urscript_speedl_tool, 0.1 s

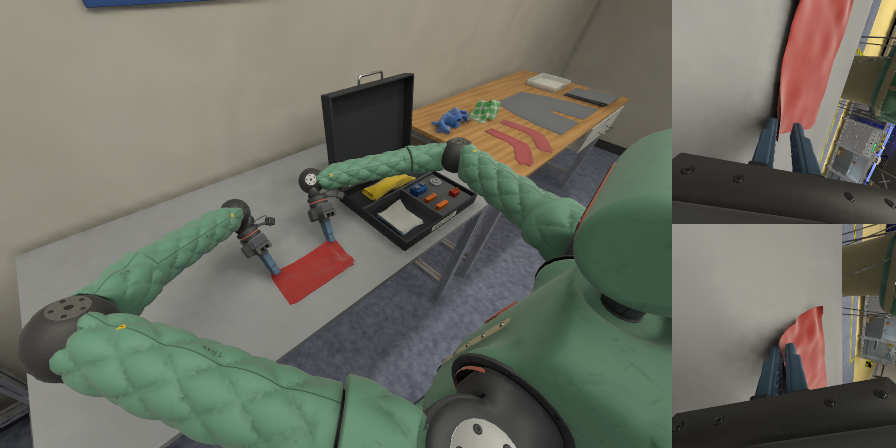R 10 746 709, 34 70 -63, 45 -71 -55, 6. L -160 745 568, 55 70 -45, 45 -71 -55, 18. Base. Camera 772, 3 69 72, 100 -4 0

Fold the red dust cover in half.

speedl(in_tool([0.000, 0.000, 0.000, 0.00, 0.00, 0.00]), a=5) # right
rq_move(214) # right
speedl(in_tool([0.000, 0.000, 0.000, 0.00, 0.00, 0.00]), a=5) # left
rq_move(214) # left
set_base([0.000, 0.000, 0.00])
